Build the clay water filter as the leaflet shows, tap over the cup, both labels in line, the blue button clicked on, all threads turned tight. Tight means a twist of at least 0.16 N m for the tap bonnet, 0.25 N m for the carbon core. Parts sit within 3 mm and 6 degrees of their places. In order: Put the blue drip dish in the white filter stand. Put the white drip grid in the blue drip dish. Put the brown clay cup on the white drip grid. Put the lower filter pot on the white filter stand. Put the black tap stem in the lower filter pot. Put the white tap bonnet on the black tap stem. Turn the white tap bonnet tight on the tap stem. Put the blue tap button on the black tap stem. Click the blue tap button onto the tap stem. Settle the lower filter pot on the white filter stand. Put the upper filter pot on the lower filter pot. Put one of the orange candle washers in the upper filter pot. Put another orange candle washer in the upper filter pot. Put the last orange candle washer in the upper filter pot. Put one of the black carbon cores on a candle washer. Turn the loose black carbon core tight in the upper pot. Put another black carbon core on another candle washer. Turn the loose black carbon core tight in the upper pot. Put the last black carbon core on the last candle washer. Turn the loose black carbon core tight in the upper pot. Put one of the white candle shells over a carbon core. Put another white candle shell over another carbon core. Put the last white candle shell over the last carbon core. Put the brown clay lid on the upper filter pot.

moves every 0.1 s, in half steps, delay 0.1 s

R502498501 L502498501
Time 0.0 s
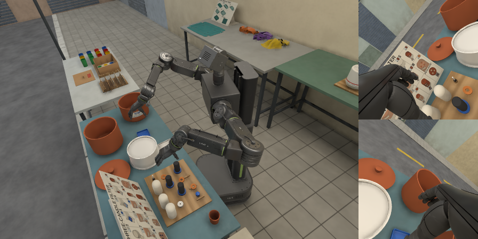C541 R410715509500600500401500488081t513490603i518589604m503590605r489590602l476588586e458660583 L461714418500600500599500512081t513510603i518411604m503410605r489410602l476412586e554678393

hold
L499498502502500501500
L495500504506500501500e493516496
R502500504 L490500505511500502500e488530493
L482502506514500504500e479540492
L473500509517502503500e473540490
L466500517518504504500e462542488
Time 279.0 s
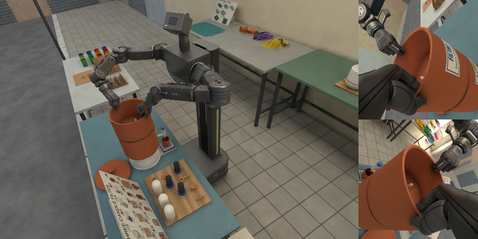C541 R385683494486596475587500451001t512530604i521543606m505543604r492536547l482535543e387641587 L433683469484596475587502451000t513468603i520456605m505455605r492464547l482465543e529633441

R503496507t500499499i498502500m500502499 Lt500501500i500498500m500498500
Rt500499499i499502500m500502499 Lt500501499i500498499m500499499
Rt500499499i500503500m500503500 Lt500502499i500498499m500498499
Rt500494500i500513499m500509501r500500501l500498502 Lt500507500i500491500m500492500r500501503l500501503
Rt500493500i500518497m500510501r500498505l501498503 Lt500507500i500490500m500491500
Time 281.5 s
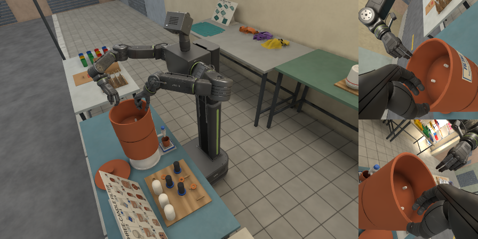C541 R385674495485596475587500451022t513522605i520557605m505556605r492534556l482533550e387638587 L433668469484596475587502451022t512478604i520444605m505443605r492466556l482467550e529629442

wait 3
Lt500502500i500496501m500502499
Lt500511502i498487503m499511491
Lt500522501i497476501m499520476
Lt501528499i496473498m500517465
Lt501523497i495480496m501507470
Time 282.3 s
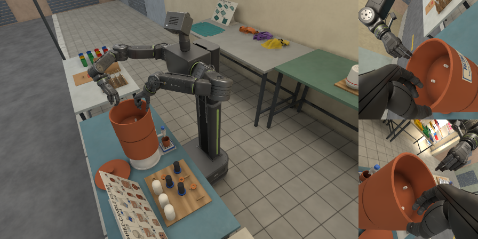C541 R385674495485596475587500451022t513522605i520557605m505556605r492534556l482533550e387638587 L433668469484596475587502451033t512488606i519431608m504455595r492466556l482467550e529629442

Lt500513497i495490497m501501484
Lm501501494
Lm500501496
R501496503 L502496504t500495501i500501500
R498480511500504500500 L512472500501496498500t500491499i500507501e506488506
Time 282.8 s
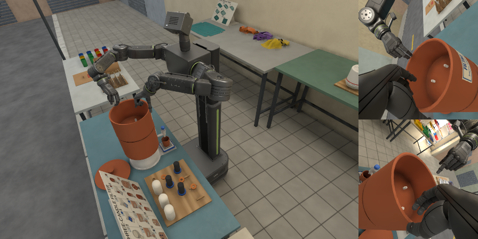C541 R385674495485596475587500451022t513522605i520557605m505556605r492534556l482533550e387638587 L433668469484596475587502451060t513510603i513411604m505464565r492466556l482467550e529629442

R492458521501508498500e503476514 L524442496503492499500t500487494i500511496e518484509
R485456540502518497500 L549456490508480498500t500486488i500514490
R476466558503526495500 L575500486511468497500t500489488i500512487
R469484568504530493500 L593550480514460497500t500496499i500503499
R464494572503532492500 L594574474515456498500t500500499i500499499
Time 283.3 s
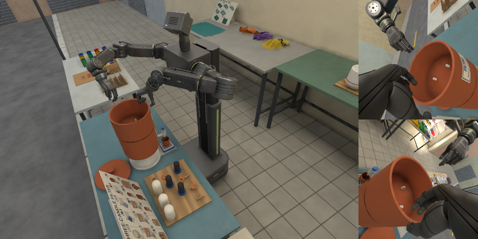C541 R383668500485596477583500444022t513522605i520557605m505556605r492534556l482533550e387635592 L440662467487597477592503460034t512492594i513429596m505463563r492466556l482467550e536630443

R464498572504534490500e498500574 L579584467515456498500t500499498i500500499
R463500574504534490500e502494572 L562586461515456498500t500495497i501507496m500500499r500500499l500500499
R463498574505534492500 L537586452515456498500t500489498i501512496m500500497r500500497l500500498
R465498575504534493500 L513584445515456498500t500500498i500501497m500500501r499500500l500500501
R465498575504534493500 L486586435517456496500t500500499i500501498m500500501l500500501
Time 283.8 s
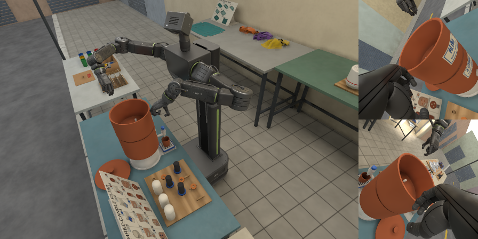C541 R375668515486598483566497425022t513522605i520557605m505556605r492534556l482533550e387634608 L455679460494599486599505491026t512487592i513434593m505463561r492466554l482467549e553648446

R463500574504534493500 L466588427515456495500t500505499i499495499r500500502
R463500574504534490500 L452594425514458497500
R463498574503534492500 L447600429511462497500e436490474
R466498573503534492500 L454612441509468501500
R466498573504534493500e517500553 L463620453506474501500i500499500
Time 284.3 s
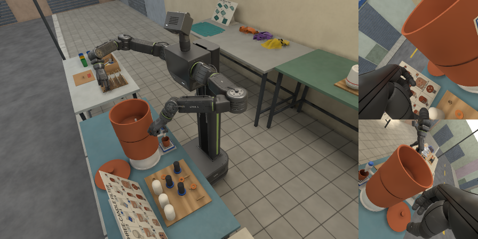C541 R367668531488599489546495411022t513522605i520557605m505556605r492534556l482533550e389635622 L449698445500600497597501522029t513489591i513432591m505463562r492466556l482467550e547648443

R466498573505534492500e519500549 L476628471504484500500e445524482
R466498573505534492500e520500548 L486632484502490501500e447532486
R466498573505534492500 L493636493e449538487
R464498572504534493500 L497636498
R464498572504534493500 L499636502
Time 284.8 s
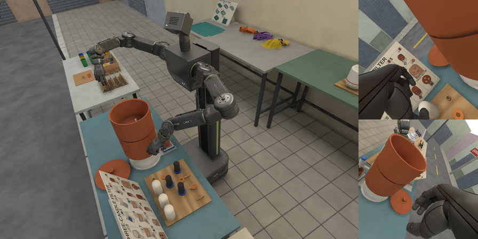C541 R360668546492599494522496403022t513522605i520557605m505556605r492534556l482533550e393636634 L444725438500600501594500535030t513490591i513431591m505463562r492466556l482467550e535653439

R464498572503534492500 L500638504
R464498572504534493500 L500638504
R466498573504534493500e516502531 L500638504
R468498567504532493500 L500628504
R473498559504528493500 L500616504
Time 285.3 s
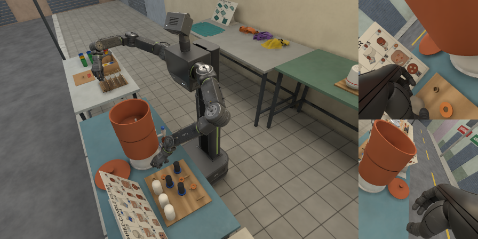C541 R352668561496600498497498400022t513522605i520557605m505556605r492534556l482533550e397639642 L444754438500600500594500535030t513490591i513431591m505463562r492466556l482467550e525665439

R479500548503522495500 L500594504
R484498537502516497500 L498570503
R490498524501510498500 L499542502
hold
hold
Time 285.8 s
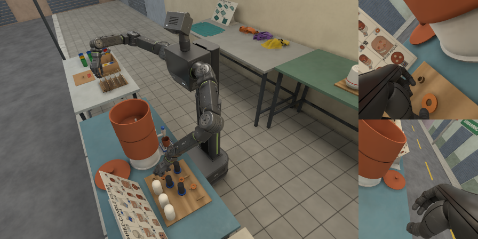C541 R347668571500600500481500402022t513522605i520557605m505556605r492534556l482533550e399640646 L444773439500600500594500535030t513490591i513431591m505463562r492466556l482467550e519677441

hold
hold
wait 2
R504498498
L500500500
hold
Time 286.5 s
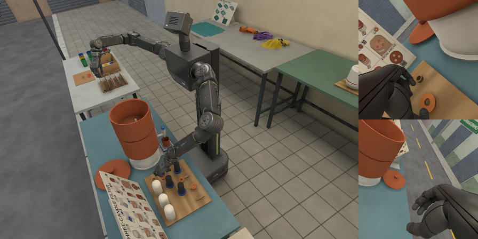C541 R347668571500600500481500402022t513522605i520557605m505556605r492534556l482533550e399640646 L444774439500600500594500535030t513490591i513431591m505463562r492466556l482467550e519678442

hold
L503498499
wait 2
L504512498
L505526496
L505534496
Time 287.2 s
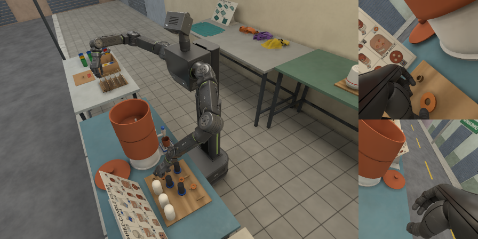C541 R347668571500600500481500402022t513522605i520557605m505556605r492534556l482533550e399640646 L444775438500600500594500535030t513490591i513431591m505463562r492466556l482467550e519678442

L504534500
L502526501
L502520501500500500500
L502510501
hold
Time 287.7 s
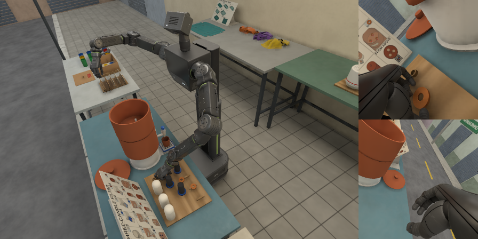C541 R347668571500600500481500402022t513522605i520557605m505556605r492534556l482533550e399640646 L444781438500600500594500535030t513490591i513431591m505463562r492466556l482467550e518683444

hold
hold
hold
L502500501
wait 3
L502500501
hold
hold
Lt501494499i501505500
hold
Lt501495500
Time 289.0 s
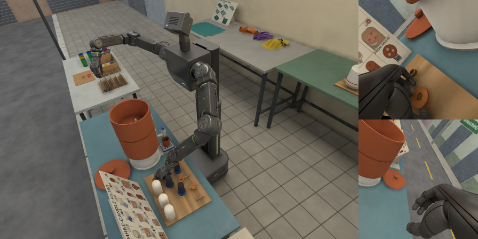C541 R347668571500600500481500402022t513522605i520557605m505556605r492534556l482533550e399640646 L444782438500600500594500535024t513486590i514435591m505463562r492466556l482467550e518683444

Li500505500
Lt500499500i500505500
Lt500499500i500505500
Lt499504500i500505500
Li501505500
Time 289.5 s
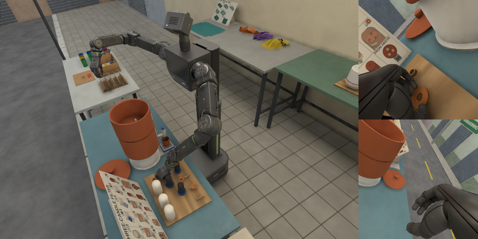C541 R347668571500600500481500402022t513522605i520557605m505556605r492534556l482533550e399640646 L444782438500600500594500535019t514483590i514441591m505463562r492466556l482467550e518683444

L503500499i501505500
Li500505500
Li500505500
L502500501t501498500i500501500
Lt501495499i501502499m500500498r500500498l501500499
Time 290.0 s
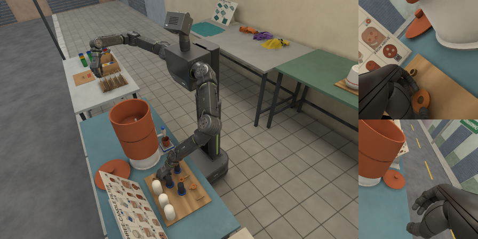C541 R347668571500600500481500402022t513522605i520557605m505556605r492534556l482533550e399640646 L444782438500600500594500535021t513488591i515446592m505463562r492466556l482467550e518683444

Lt501494499i501503498m500500497l501500498
Lt500495499r500500497
Lt500497499m500500497l500500498
Lm500500497r500500498l500500498
hold
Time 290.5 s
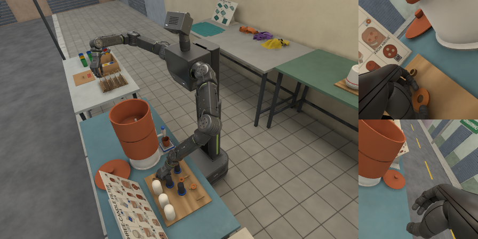C541 R347668571500600500481500402022t513522605i520557605m505556605r492534556l482533550e399640646 L444782438500600500594500535019t513485592i515444592m505463559r492466553l482467547e518683444

Lm500500497r500500498l500500498
L502500501
Lm500500498r500500498l500499498
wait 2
L502492501m500499499r500499499l500499499
L502484501
L501476498
